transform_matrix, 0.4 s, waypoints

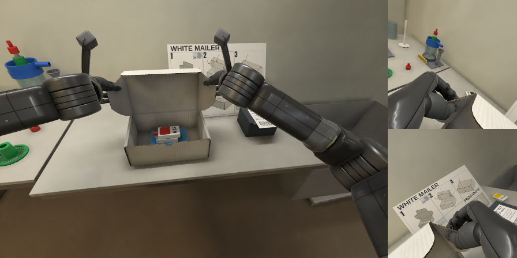R 676 -137 218, 70 49 -52, 58 -81 1, 0, tips 15 40 124, 21 53 125, 4 53 125, -12 52 121, -28 51 109. L 669 148 217, 72 -46 -52, -54 -84 -1, 0, tips 15 -40 124, 21 -52 125, 5 -53 125, -13 -52 122, -28 -53 109. Base. Head -8 31. Camera 169 -12 468, 75 -12 -65, -14 -99 2
right matrix: 0.418 0.584 0.696 0.676 0.313 -0.812 0.493 -0.137 0.853 0.012 -0.522 0.218; gripper: 0.000; thumb: 0.015 0.040 0.124; index: 0.021 0.053 0.125; middle: 0.004 0.053 0.125; ring: -0.012 0.052 0.121; little: -0.028 0.051 0.109
left matrix: 0.432 -0.544 0.719 0.669 -0.290 -0.839 -0.461 0.148 0.854 -0.009 -0.520 0.217; gripper: 0.000; thumb: 0.015 -0.040 0.124; index: 0.021 -0.052 0.125; middle: 0.005 -0.053 0.125; ring: -0.013 -0.052 0.122; little: -0.028 -0.053 0.109
base: 0.000 0.000 0.000
head: -0.141 0.542

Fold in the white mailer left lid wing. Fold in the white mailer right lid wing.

right matrix: 0.362 0.365 0.858 0.651 0.190 -0.930 0.315 -0.105 0.913 0.049 -0.406 0.209; thumb: 0.017 0.058 0.117; index: 0.020 0.045 0.122; middle: 0.005 0.048 0.123; ring: -0.012 0.049 0.120; little: -0.027 0.049 0.108
left matrix: 0.367 -0.322 0.873 0.645 -0.181 -0.945 -0.273 0.114 0.912 -0.057 -0.405 0.208; thumb: 0.017 -0.059 0.117; index: 0.020 -0.039 0.120; middle: 0.005 -0.051 0.124; ring: -0.012 -0.048 0.120; little: -0.028 -0.051 0.109
base: 0.000 0.001 0.000
head: -0.140 0.542
